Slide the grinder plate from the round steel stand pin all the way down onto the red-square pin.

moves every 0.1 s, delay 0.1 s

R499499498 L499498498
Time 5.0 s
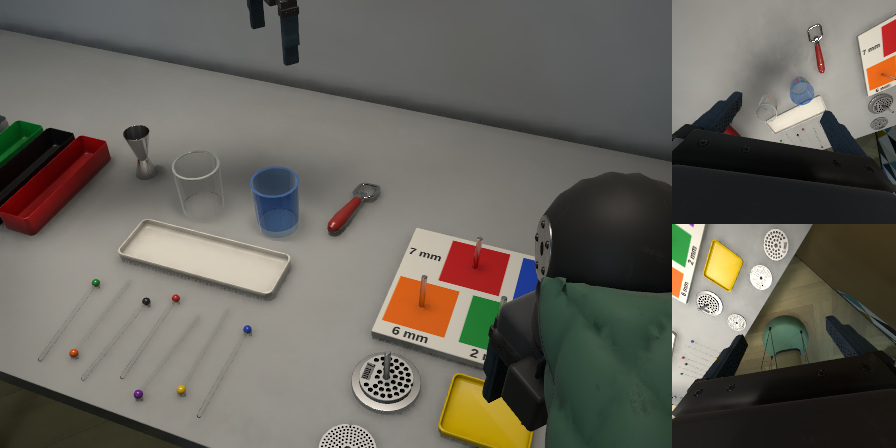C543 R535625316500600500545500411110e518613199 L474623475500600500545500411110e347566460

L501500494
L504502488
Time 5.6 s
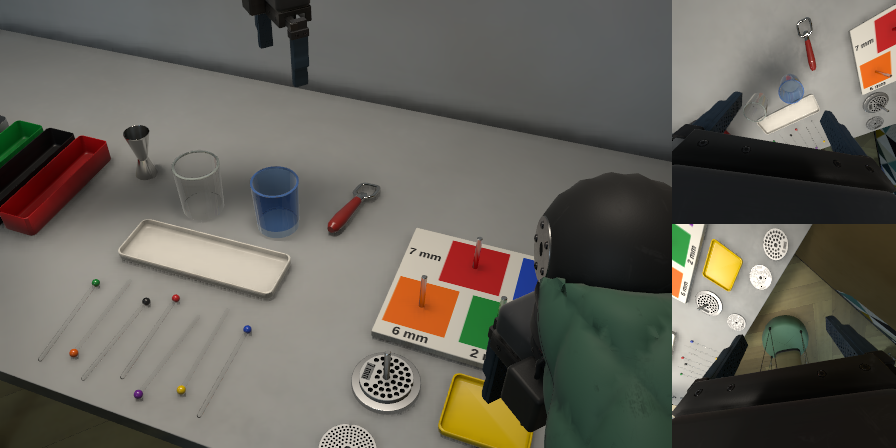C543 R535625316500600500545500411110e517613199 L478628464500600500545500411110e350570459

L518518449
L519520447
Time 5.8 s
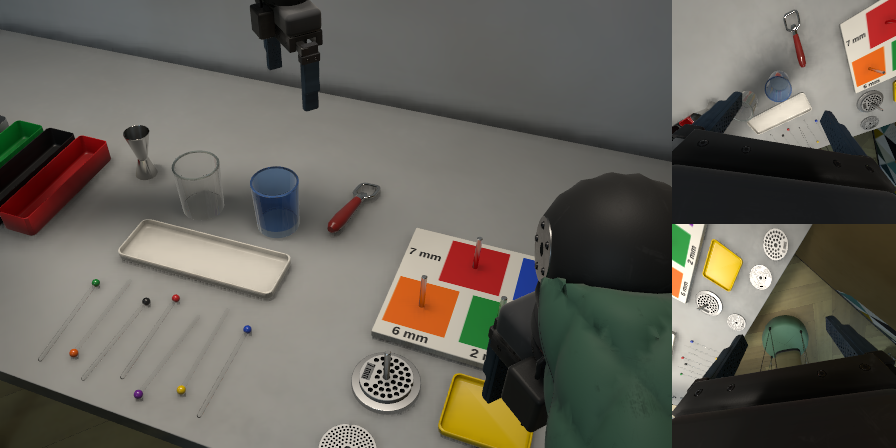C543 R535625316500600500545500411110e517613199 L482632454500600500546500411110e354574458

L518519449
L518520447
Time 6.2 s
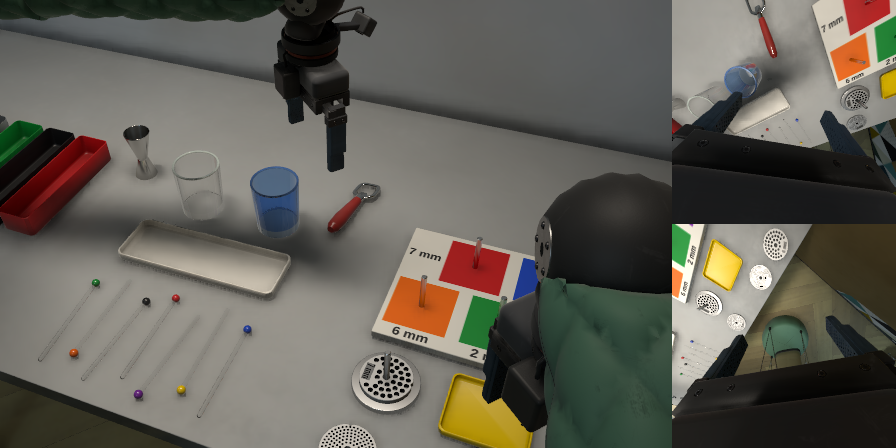C543 R535625316500600500545500411110e518613199 L490640434500600500546500411110e363586453

L519519448
L519519448
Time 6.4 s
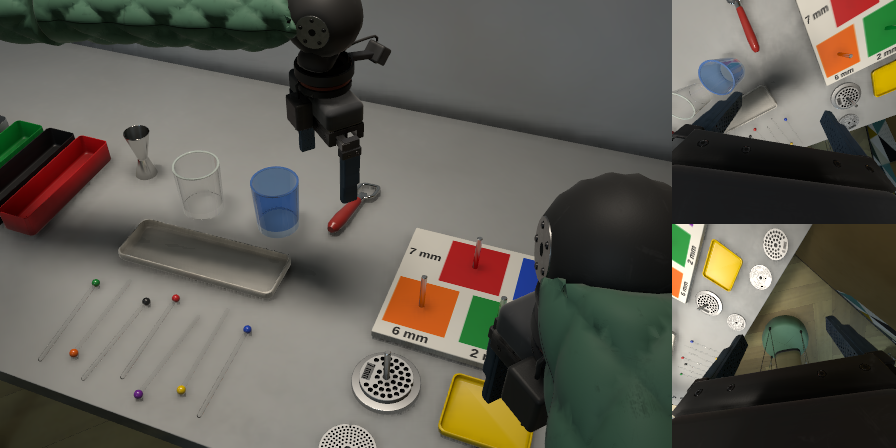C543 R535625316500600500545500411110e518613199 L494645423500600500545500411110e368592450

L518519448e533525480
L518520447
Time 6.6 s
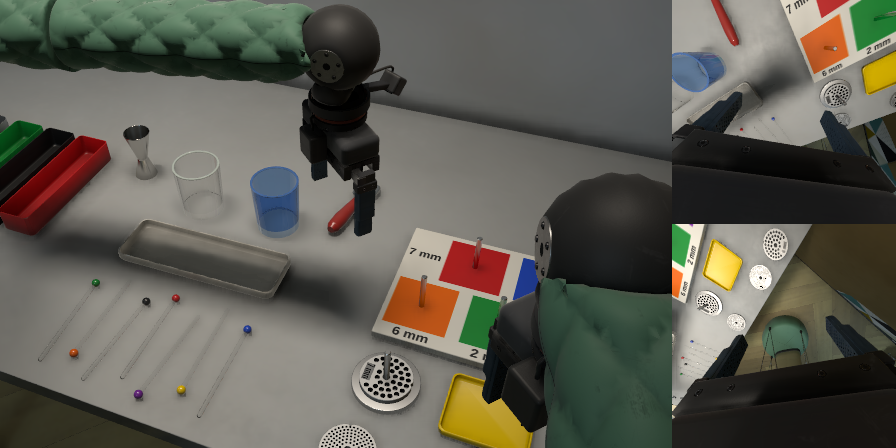C543 R535625316500600500545500411110e518613199 L498649413500600500546500411110e374597446

L518519449
L518521448
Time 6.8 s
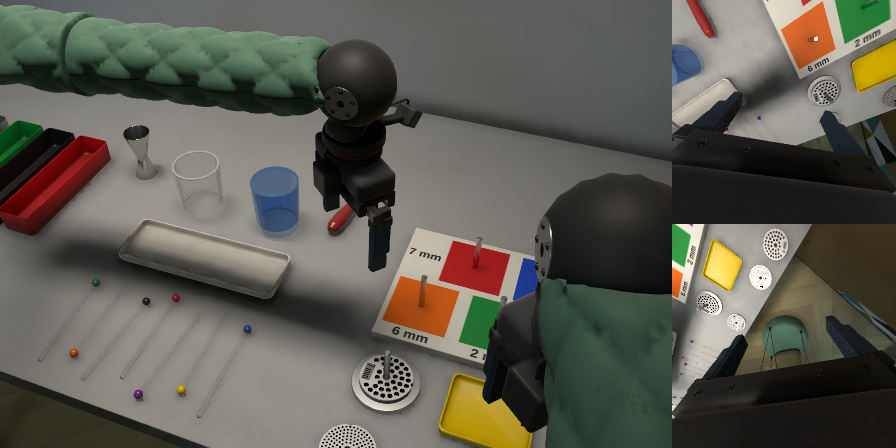C543 R535625316500600500545500411110e518614199 L502653402500600500545500411110e380602442

L517523451
L516527455
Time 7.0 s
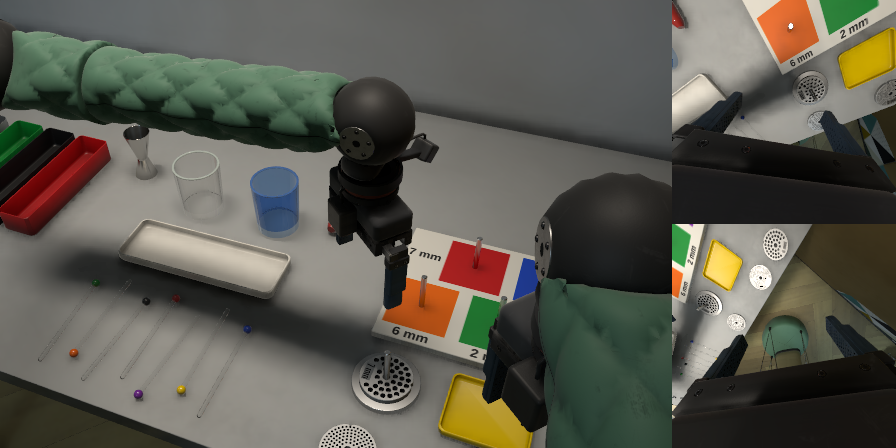C543 R535625316500600500545500411110e518614199 L506658392500600500546500411110e386608436

L512528464
L508527474
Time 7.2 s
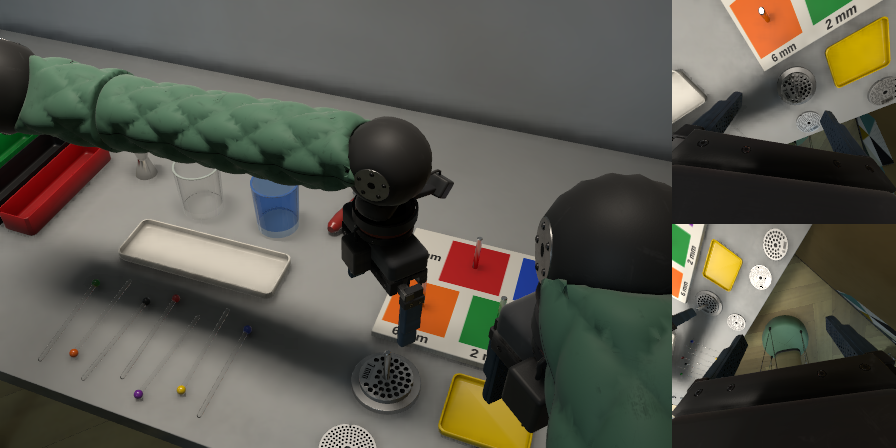C543 R535625316500600500545500411110e518614199 L509664383499600500546500411110e391612431

R499498500 L504521486
L501515494
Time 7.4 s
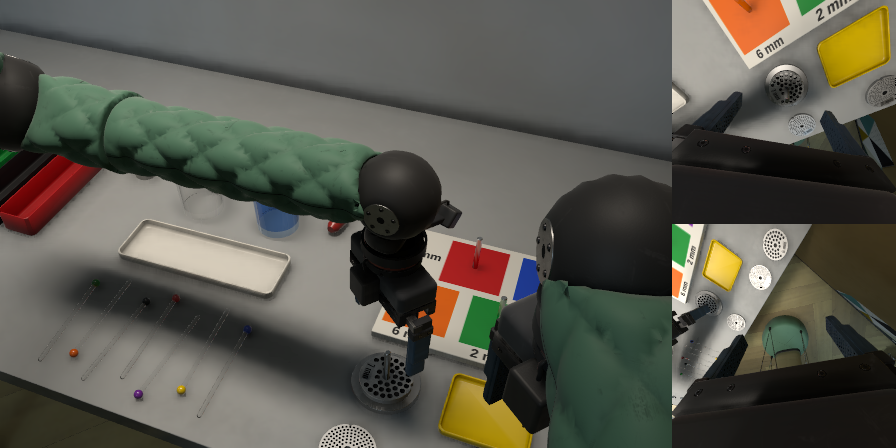C543 R536625316500600500545500411110e518614199 L511670379499600500546500411110e394616427

L500507499
L499502500
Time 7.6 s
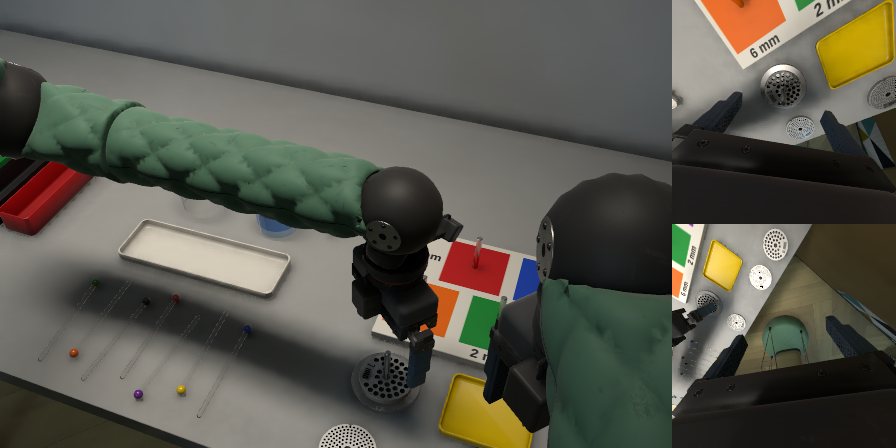C543 R536625316500600500545500411110e518614199 L511673378500600500545500411110e394617425

hold
hold
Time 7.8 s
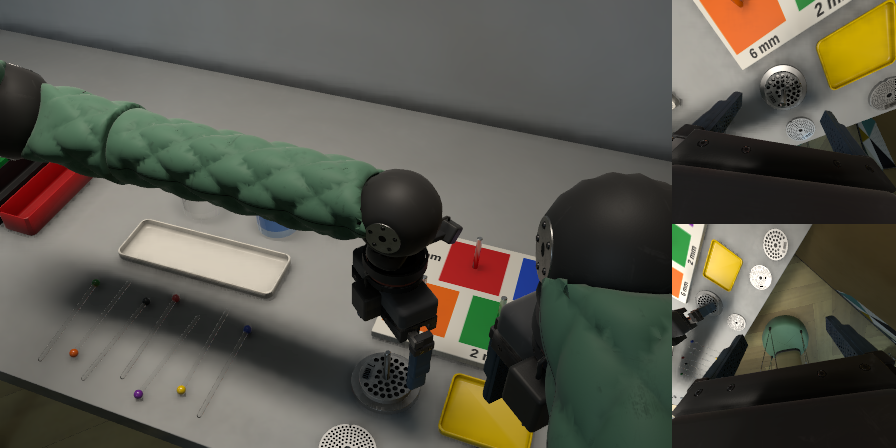C543 R536625316500600500545500411110e518614199 L511673378500600500545500411110e394617425

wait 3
L499497500
hold
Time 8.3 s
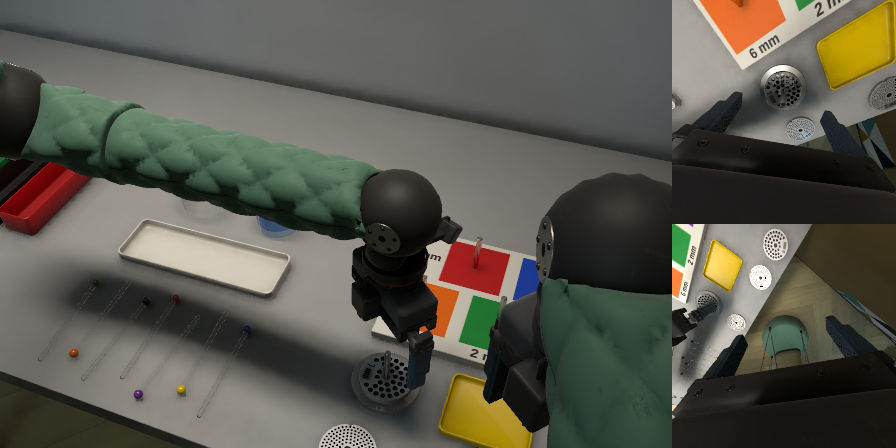C543 R536625316500600500545500411110e518614199 L511673378500600500545500411110e394617425

R499499499
hold
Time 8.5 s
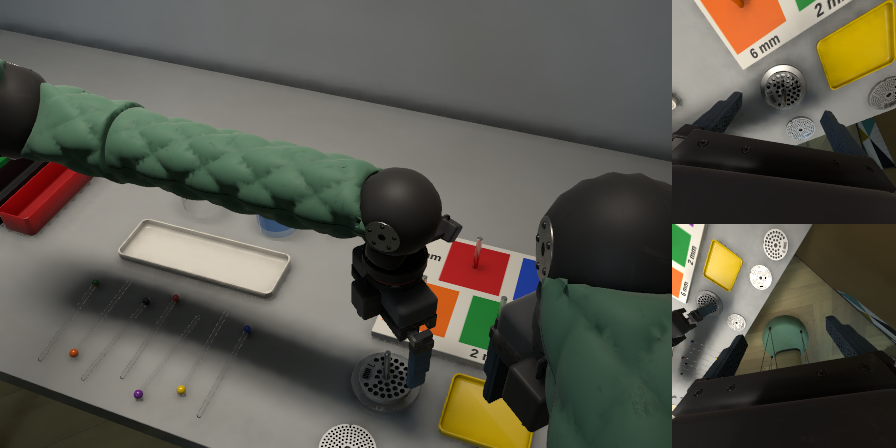C543 R536625316500600500545500411110e518614199 L511673378500600500545500411110e394617425

L499498499
L499500499500500500497
L498505499
L498513500500500500484
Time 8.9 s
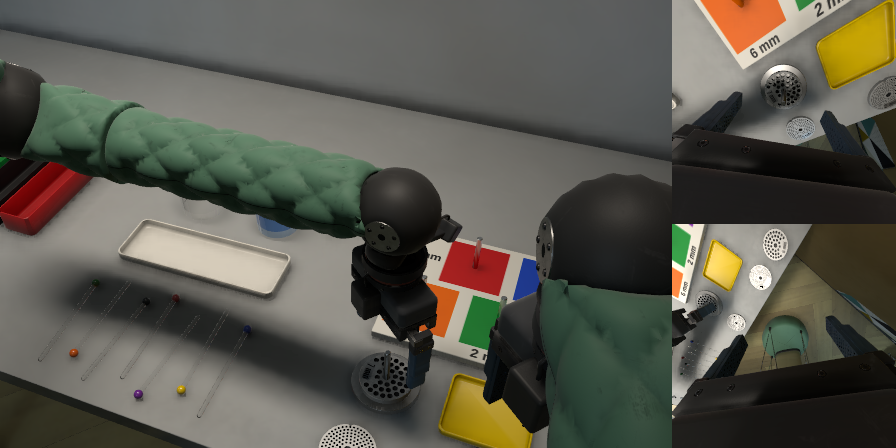C543 R536625316500600500545500411110e518614199 L511673378500600500545500411110e394617425

L498522500
L499528500500500500491e503505493
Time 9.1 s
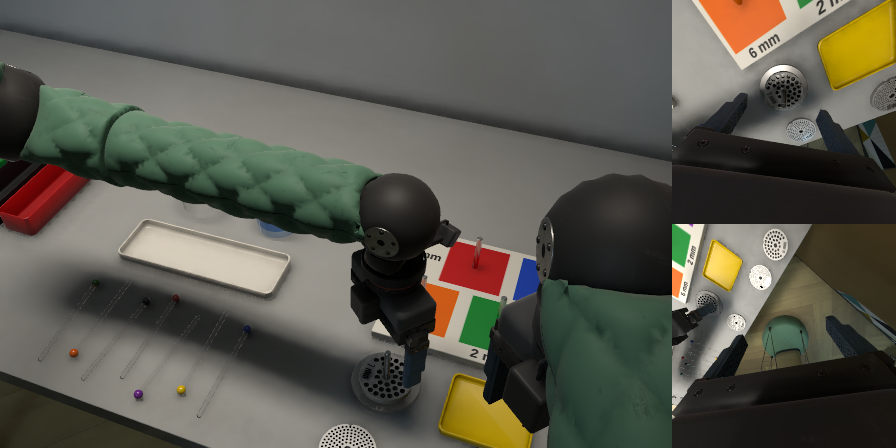C543 R536625316500600500545500411110e518614199 L511675378500600500545500411094e393618425

L499529499e503505493
L499525499
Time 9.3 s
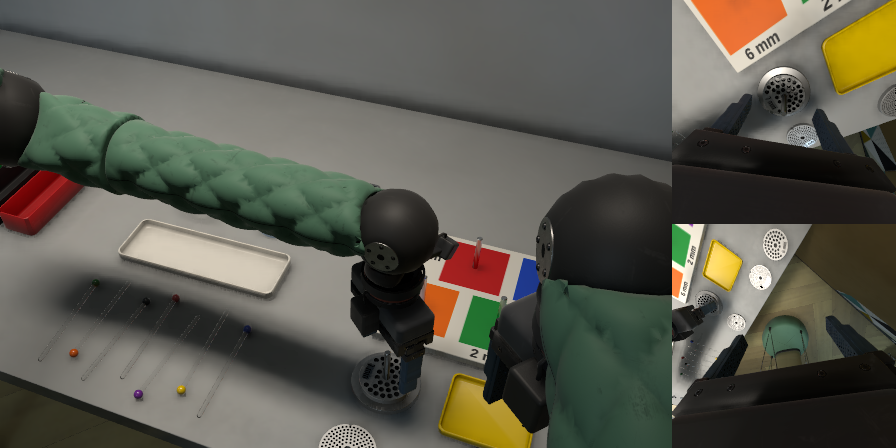C543 R536625316500600500545500411110e518613199 L511681378500600500545500411085e393619423

L498518499
L499511500
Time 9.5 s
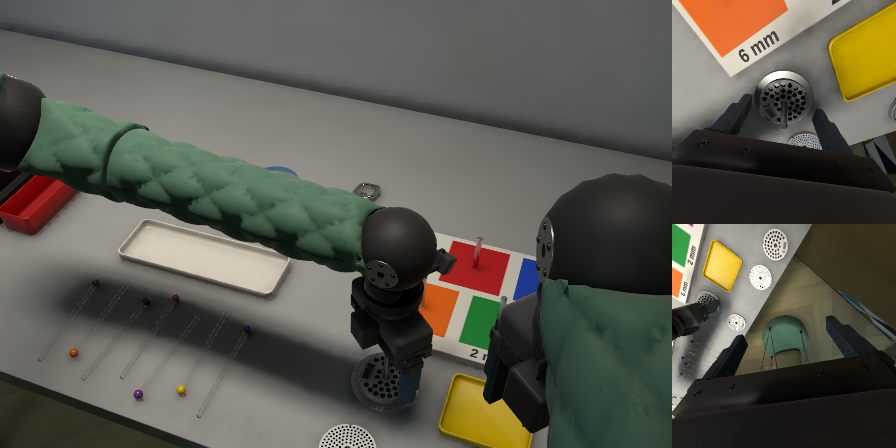C543 R536625316500600500545500411110e518613199 L511687378499600500545500411085e393620422

hold
L500500499501500499497
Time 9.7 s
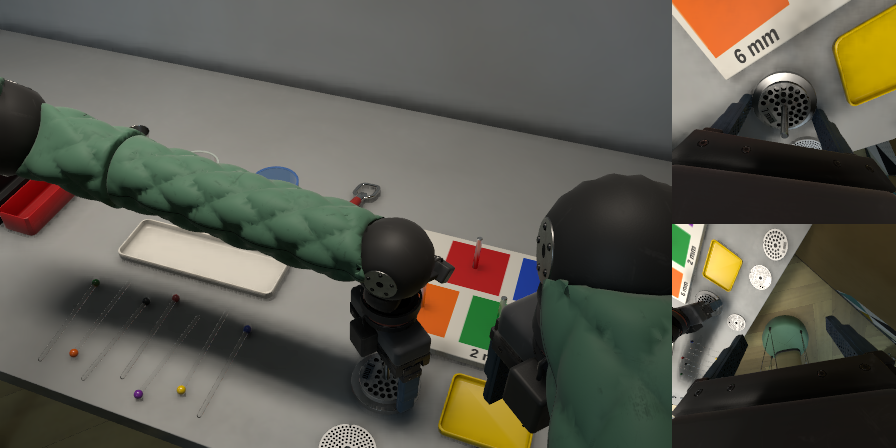C543 R536625316500600500545500411110e518613199 L511690378499600500546500411085e393621421

L499498499501500499460
L499498500500500500460
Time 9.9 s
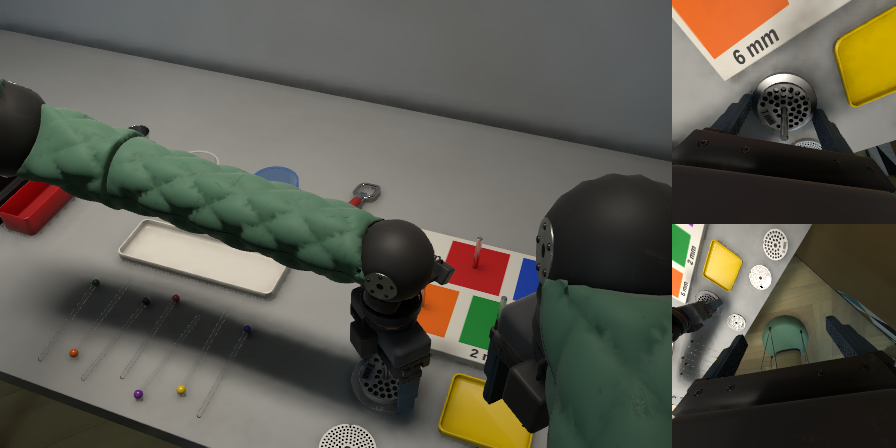C543 R536625316500600500545500411110e518613199 L511690378500600500546500411082e393621421

L499498500500500500490
L500498499500500500490
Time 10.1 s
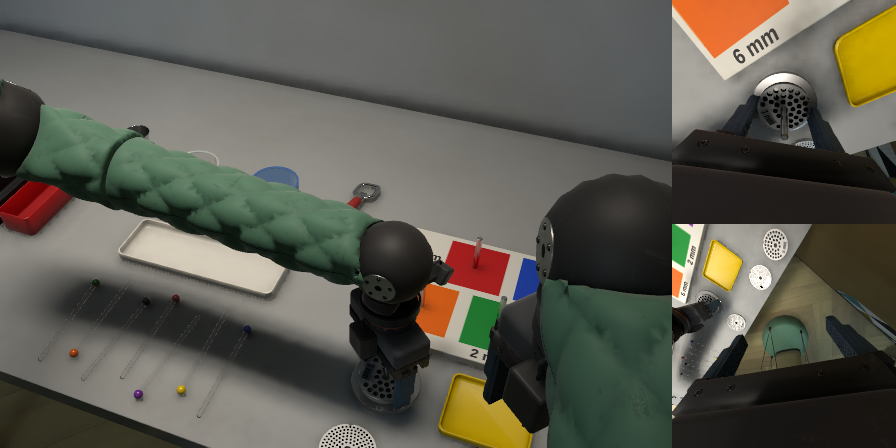C543 R536625316500600500545500411110e518613199 L511690378500600500546500411069e393621421

L499498499500500500490
hold
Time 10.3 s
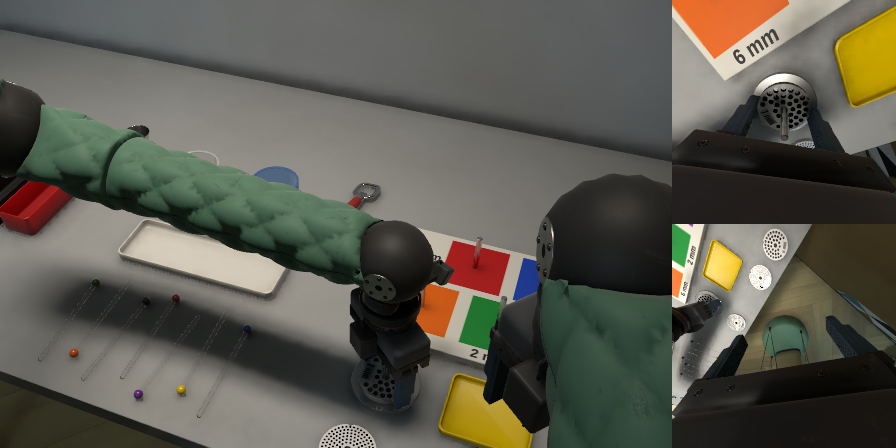C543 R536625316500600500545500411110e518613199 L511690378500600500546500411069e393621421

hold
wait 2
L499490500
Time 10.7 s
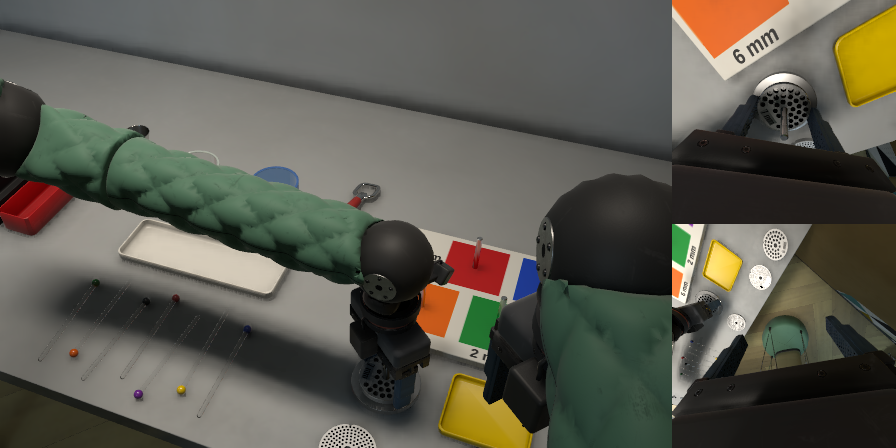C543 R536625316500600500545500411110e518613199 L511690378500600500546500411069e393621421

L499481500
L500472500
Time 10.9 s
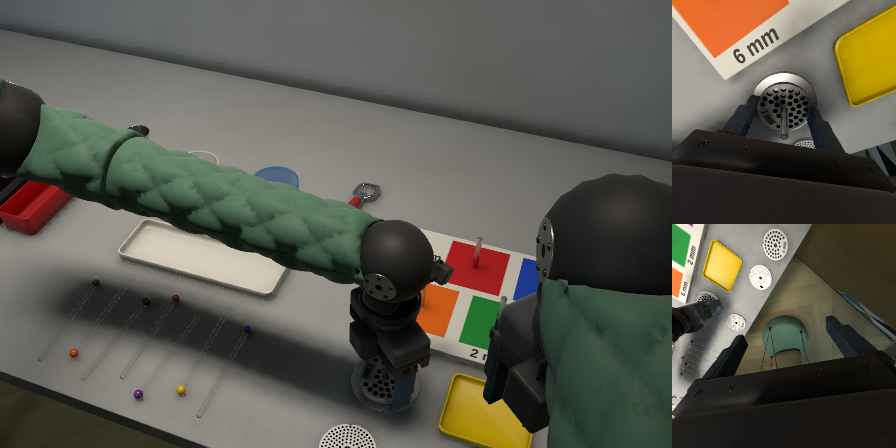C543 R536625316500600500545500411110e518613199 L511689378500600500546500411069e393621422

L500467500
L499464499
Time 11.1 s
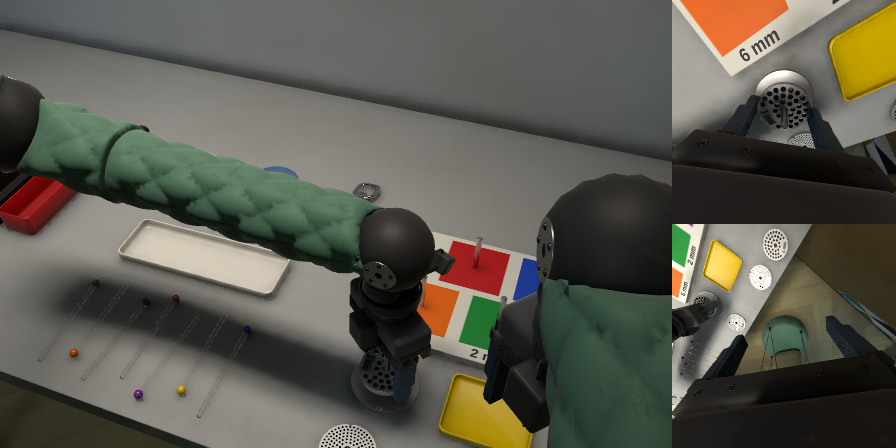C543 R536625316500600500545500411110e518613199 L511684378500600500545500411069e393620423

L500466501
L506472508
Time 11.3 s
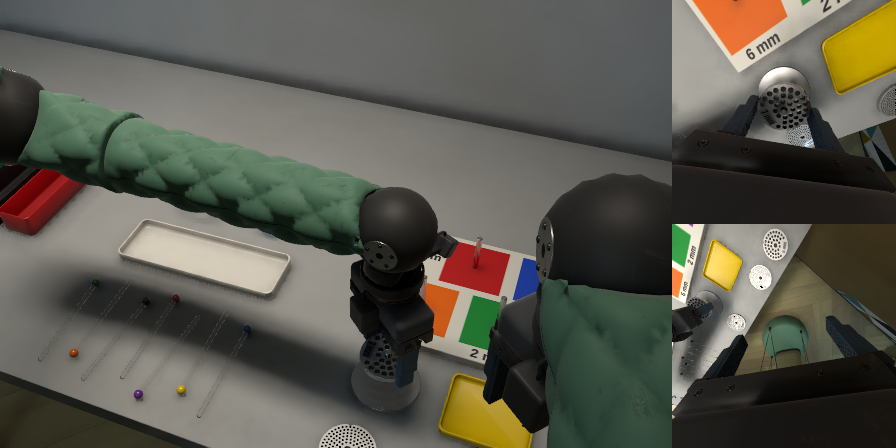C543 R536625316500600500545500411110e518613199 L511677378500600500545500411069e393618424

L513480518
L522488529e519488507
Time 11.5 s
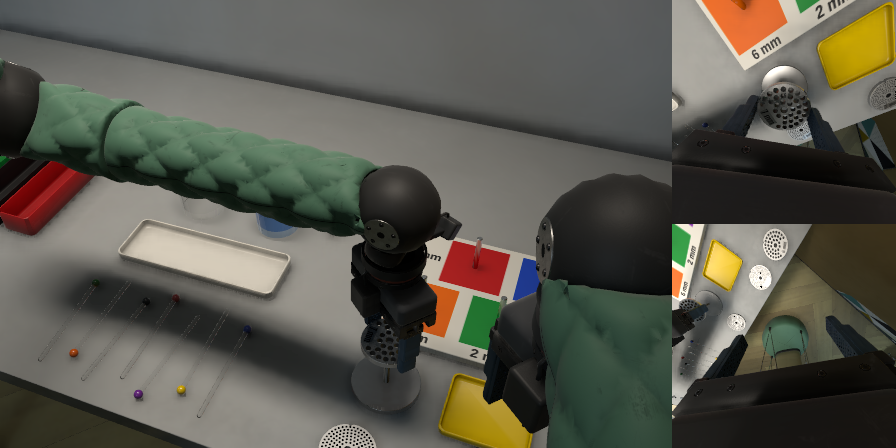C543 R536625316500600500545500411110e518613199 L512671379500600500545500411069e394617426

L529493539e523486506
L533496544e525487504
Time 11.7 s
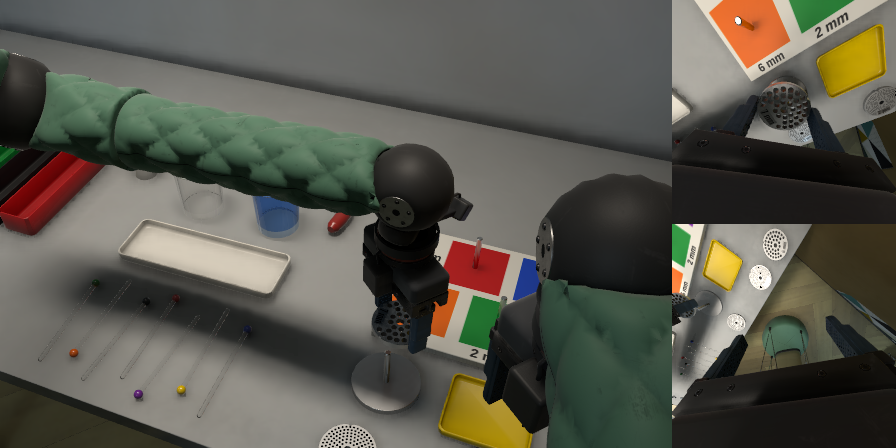C543 R536625316500600500545500411110e518613199 L516669385500600500545500411069e397614427

L533497544e526488502
L533497545
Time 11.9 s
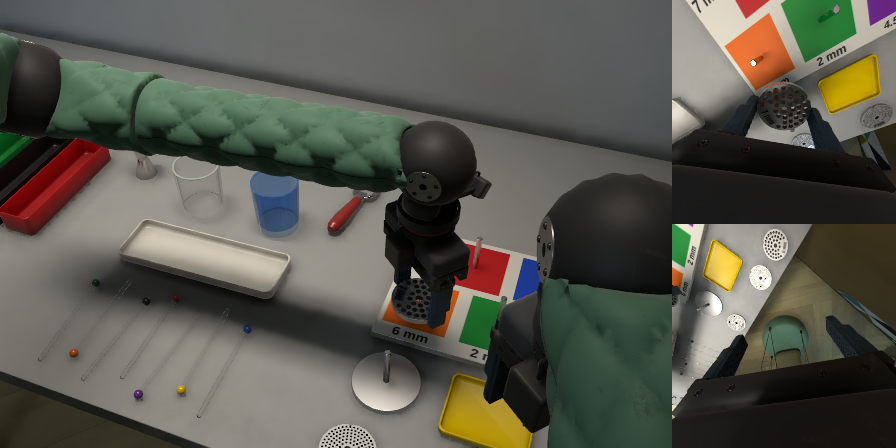C543 R536625316500600500545500411110e518613199 L523668394500600500545500411069e401612429

L533497544
L532498543
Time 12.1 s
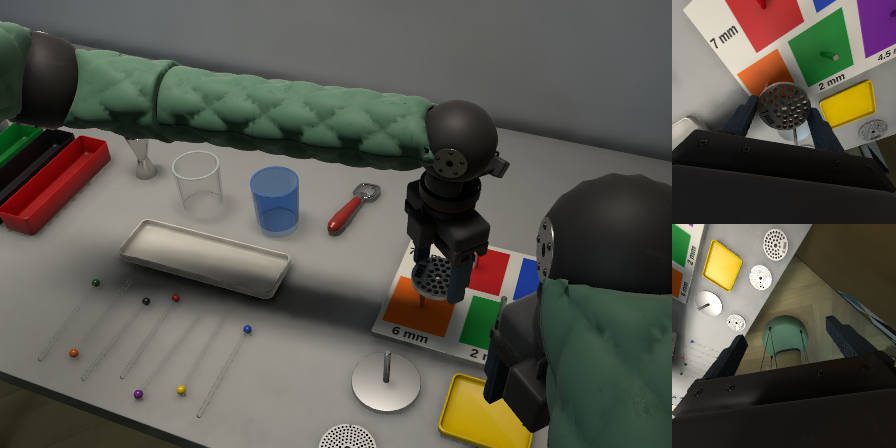C543 R536625316500600500545500411110e518613199 L530668404499600500545500411069e406609430

L529498539
L525499534
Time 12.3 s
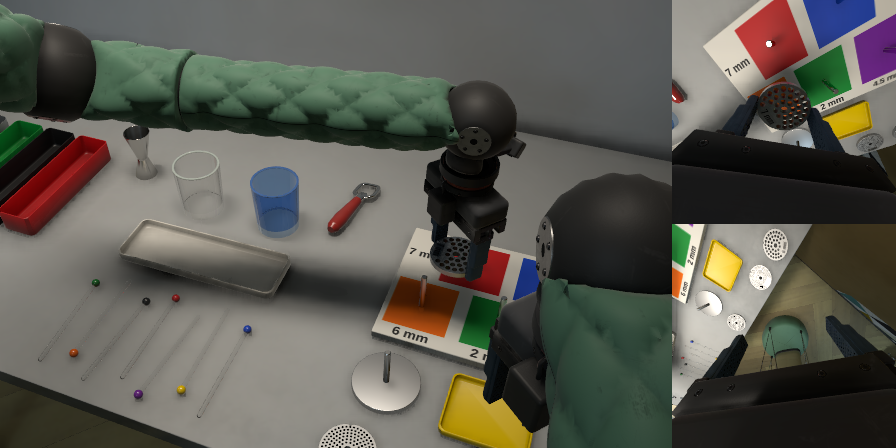C543 R536625316500600500545500411110e518613199 L537668413499600500546500411069e411607430

L518501525
L512503516
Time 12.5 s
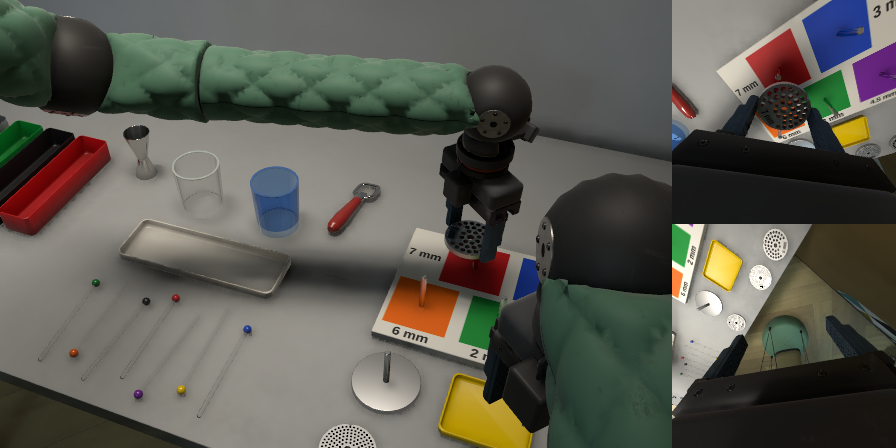C543 R536625316500600500545500411110e518613199 L542669421499600500546500411069e416605429

L507504510
L504503505
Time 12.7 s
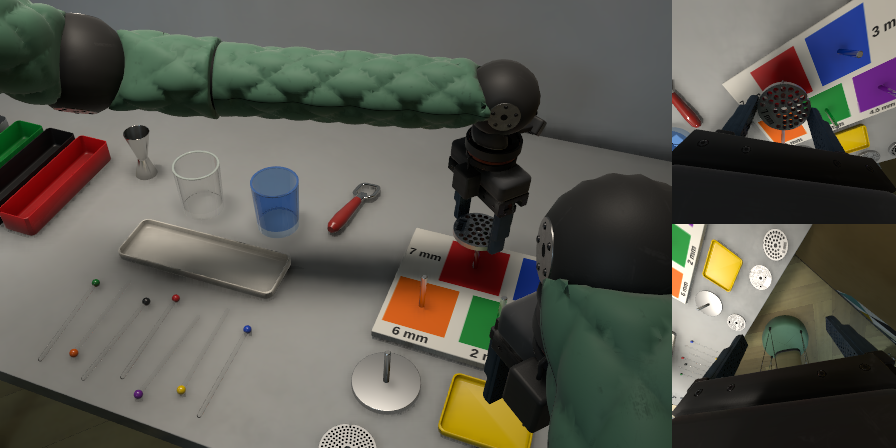C543 R536625316500600500545500411110e518613199 L545670425500600500546500411069e418604429

L501502502
L500501500
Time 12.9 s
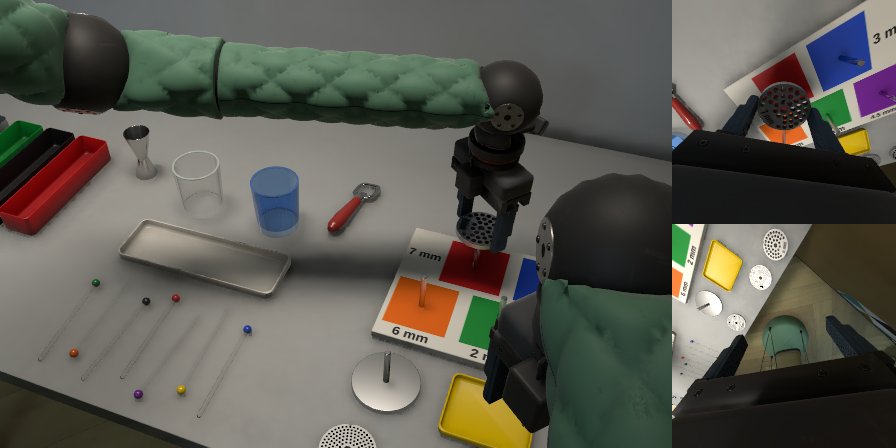C543 R536625316500600500545500411110e517613199 L546671426500600500545500411069e419604428

L499501500
hold
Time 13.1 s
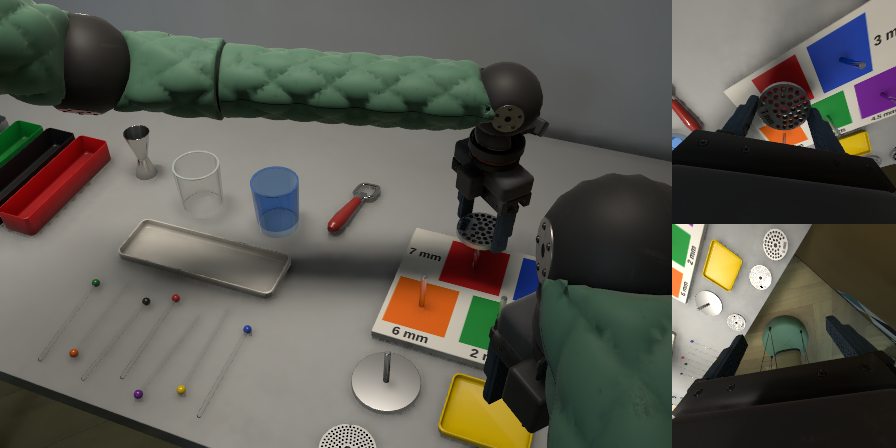C543 R536625316500600500545500411110e517613199 L546672426500600500546500411069e419604428

hold
hold
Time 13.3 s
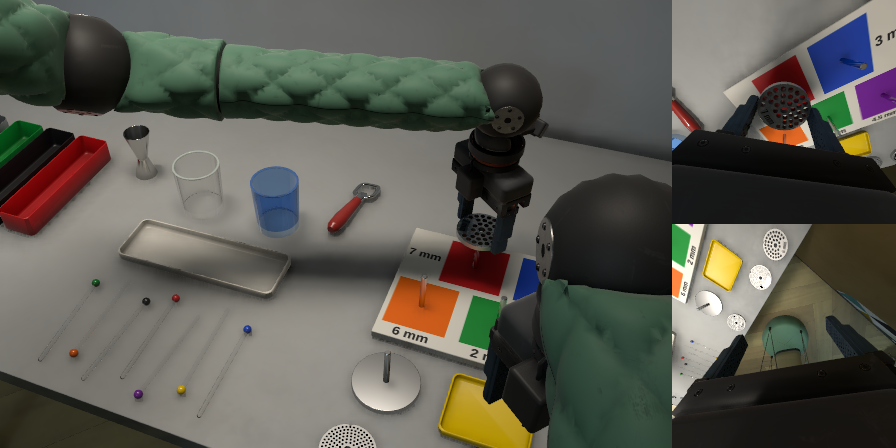C543 R536625316500600500545500411110e517613199 L546672427500600500546500411069e420604428

L499498499
L499499498
L499500498
hold
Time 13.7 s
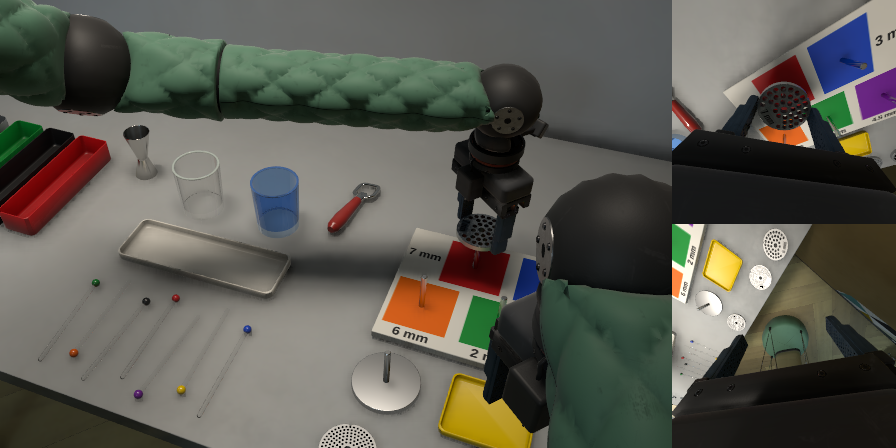C543 R536625316500600500545500411110e517613199 L546672426500600500546500411069e420604428

L499500499
L499500499
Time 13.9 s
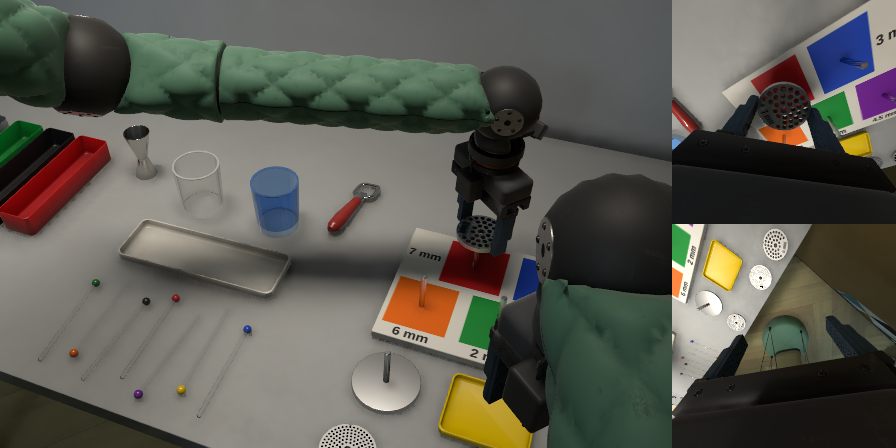C543 R536625316500600500545500411110e517613199 L546673426500600500546500411069e420604428

L499501499
L499502499
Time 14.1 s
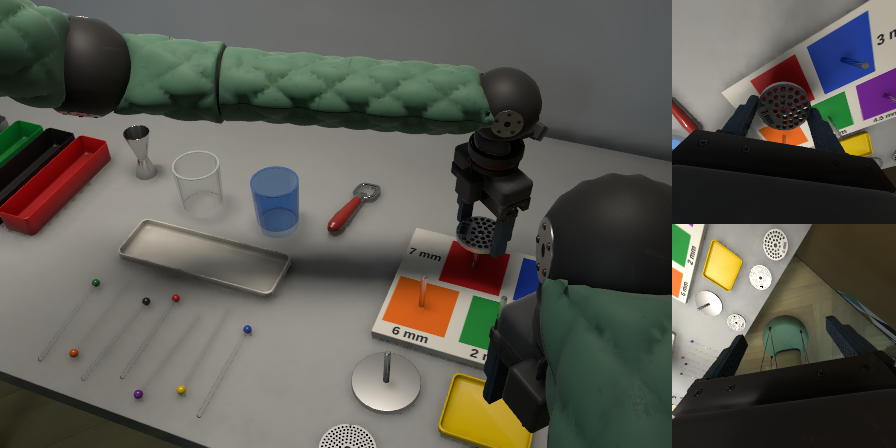C543 R536625316500600500545500411110e517613199 L546673426500600500546500411069e420604428

L499504499
L499504499
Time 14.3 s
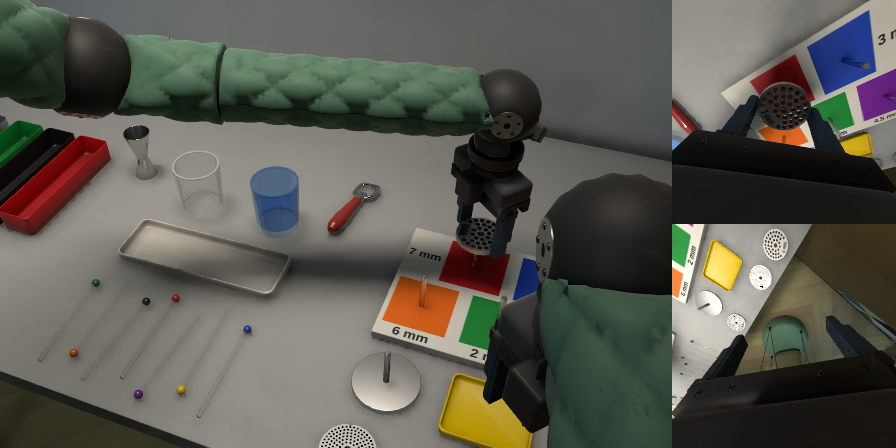C543 R536625316500600500545500411110e517613199 L546674426500600500546500411069e420605427

L499503499
hold
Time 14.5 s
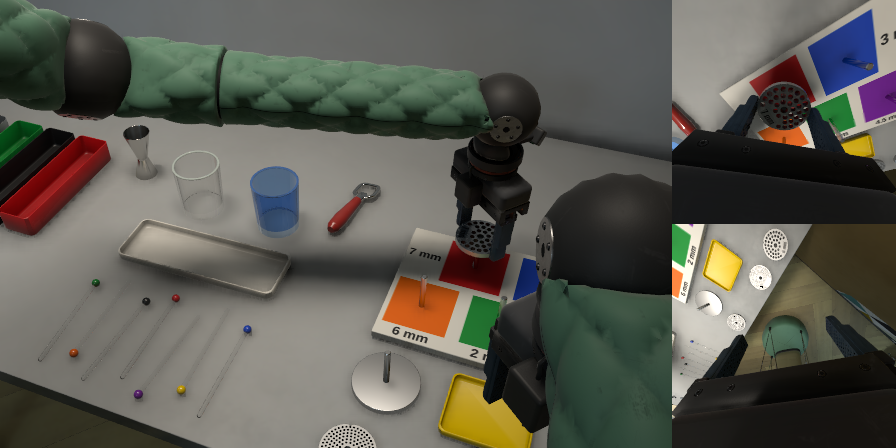C543 R536625316500600500545500411110e517613199 L546675426500600500546500411069e420605427

hold
hold
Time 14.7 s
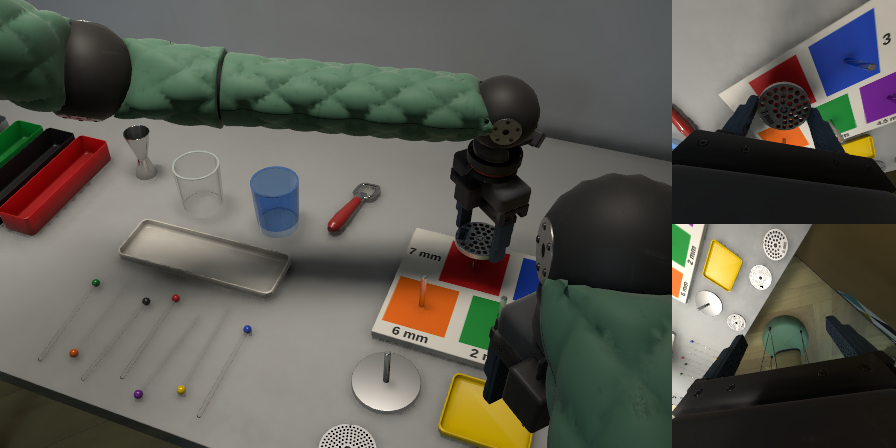C543 R536625316500600500545500411110e517613199 L546676426500600500546500411069e420605427

hold
hold
L500497499
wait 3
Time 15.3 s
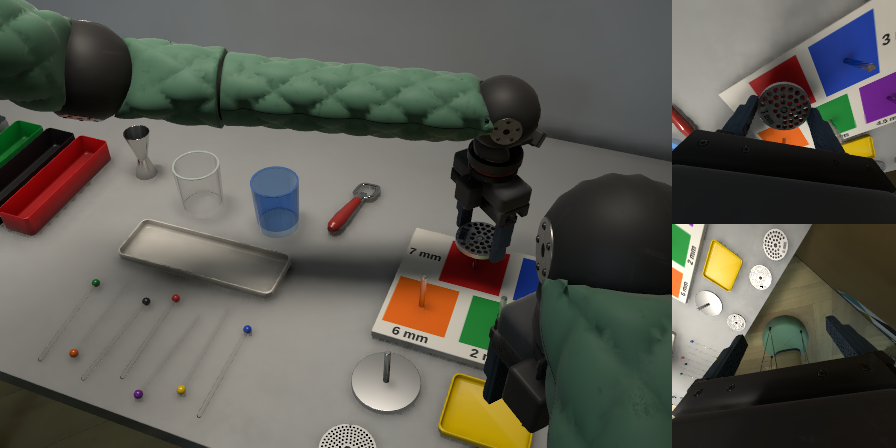C543 R536625316500600500545500411110e517613199 L546676426500600500546500411069e420605427

L499504499
L499511499
L499517498
